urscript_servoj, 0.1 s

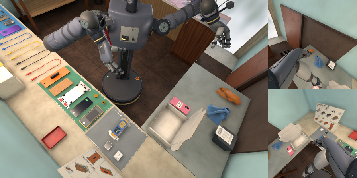R joints 93 38 -48 108 94 -91 102, 464 -45 443, -21 73 -64, 91 -8 -40, 96, tips 15 -12 123, 21 106 124, 4 106 125, -13 107 122, -28 104 102. L joints 38 124 2 125 86 -99 143, 351 488 496, 72 12 -68, 27 -96 11, 96, tips 15 12 123, 21 -106 124, 4 -106 125, -13 -107 122, -28 -104 102. Torso joints 653. Base. Camera 908 -63 958, -48 12 -87, 1 99 13
servoj([1.6184, 0.6560, -0.8446, 1.8850, 1.6370, -1.5910, 1.7769]) # right
rq_move(0) # right
set_thumb([0.015, -0.012, 0.123]) # right
set_index([0.021, 0.106, 0.124]) # right
set_middle([0.004, 0.106, 0.125]) # right
set_ring([-0.013, 0.107, 0.122]) # right
set_little([-0.028, 0.104, 0.102]) # right
servoj([0.6697, 2.1648, 0.0366, 2.1762, 1.5020, -1.7285, 2.4902]) # left
rq_move(0) # left
set_thumb([0.015, 0.012, 0.123]) # left
set_index([0.021, -0.106, 0.124]) # left
set_middle([0.004, -0.106, 0.125]) # left
set_ring([-0.013, -0.107, 0.122]) # left
set_little([-0.028, -0.104, 0.102]) # left
set_torso([0.653])
set_base([0.000, 0.000, 0.0000])

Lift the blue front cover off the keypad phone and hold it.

servoj([1.6195, 0.6572, -0.8429, 1.8888, 1.6389, -1.5918, 1.7797]) # right
servoj([0.6738, 2.1659, 0.0367, 2.1774, 1.5043, -1.7302, 2.4897]) # left
set_base([0.055, -0.001, -0.0360])
